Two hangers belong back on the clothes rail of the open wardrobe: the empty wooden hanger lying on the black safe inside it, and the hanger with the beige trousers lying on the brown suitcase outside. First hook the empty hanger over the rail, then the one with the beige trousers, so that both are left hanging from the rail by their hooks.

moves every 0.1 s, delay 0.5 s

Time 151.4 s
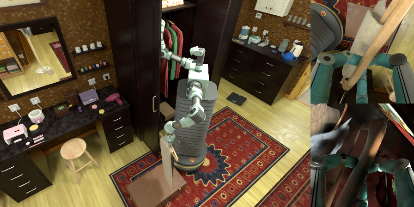C541 R476666761441526576575484564007t500484631i503508629m491504632e521718704 L530827488505600501478502402000t500505633i505496633m495496632e571716468

R502520502t500519485i486487480m513486490
R502516503
R502511502
hold
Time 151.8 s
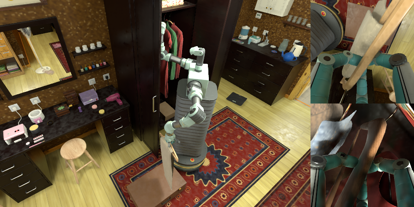C541 R478671759441526576575484564007t500484632i503508629m491504632e519724702 L530827488505600501478502403000t500505633i505496633m495496632e571715468

Rt500519483i488486483m514487488
hold
Rt501519485i486486480m513487490
hold
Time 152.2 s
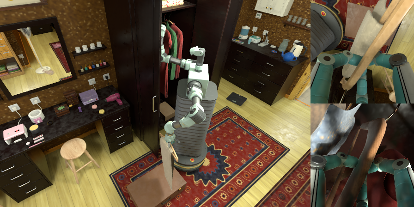C541 R478677758441526576575484564007t500484631i503509629m491504632e518730702 L530827488505600501478502402000t500505633i505496633m495496632e571715468

hold
R503502502t500519484i488486484m514487489
R503504501
R503505501
Ri486486479m513486490
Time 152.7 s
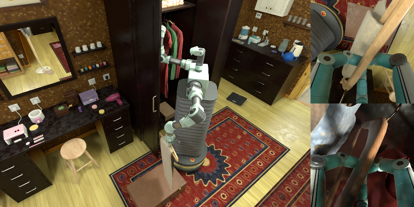C541 R478678758441526576575484564007t500484631i503509629m492505632e518731701 L530827488505600501478502402000t500505633i505496633m495496632e571715468

hold
Rt501520483i487486483m513486489
hold
hold
R502502501t501519484i485486479m512486490
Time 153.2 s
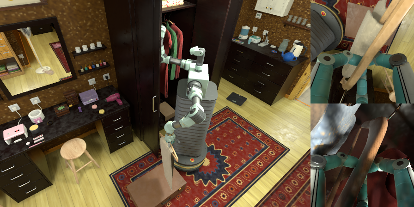C541 R478679759441526576575485564007t500484631i503509629m492505632e518732702 L530827488505600501478502402000t500505633i505496633m495496632e571715468

R502501501t500515490i488489485m510491493
R502499501t500505497i495496496m504496498e502502504
R503498501500500500500t500499500i501500500m500501500
R503497501t500498499i502501500m498501500
Rt500498499i503501500m497501500
Rt500497499i504502500m497501499
Rt500489500i516505502m486508500
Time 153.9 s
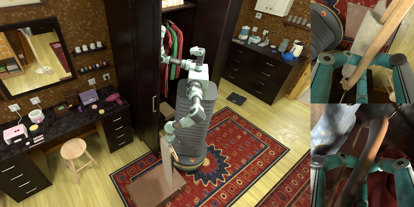C541 R478679759441526576575484564007t500484632i504509629m492505632e518732701 L530827488505600501478502402000t500505633i505496633m495496632e571715468

Rt500483504i525508504m480511502
Rt500487504i520506505m483509503
Rt500494502
hold
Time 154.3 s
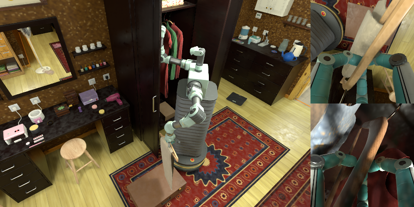C541 R478679758441526576575484564012t500481632i505510630m491506633e518732702 L530827488505600501478502402000t500505633i505496633m495496632e571715468

Ri501500500
hold
R502499502
hold
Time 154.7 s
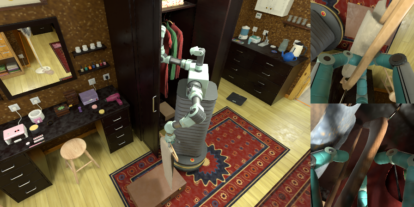C541 R478679758441526576575484564049t500466635i527517634m473516634e518732702 L530827488505600501478502402000t500505633i505496633m495496632e571715468

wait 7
R504499500
R508497495
R512495488
R518492480
R523491475
R528488471
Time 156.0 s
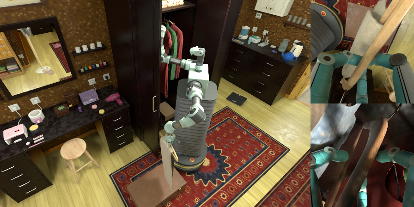C541 R478678759441526576575484564052t500466635i529517635m471517635e518731702 L530827488505600501478502402000t500505633i505496633m495496632e571716468

R532486471
R537481471
R541478473e495472474
R538479478
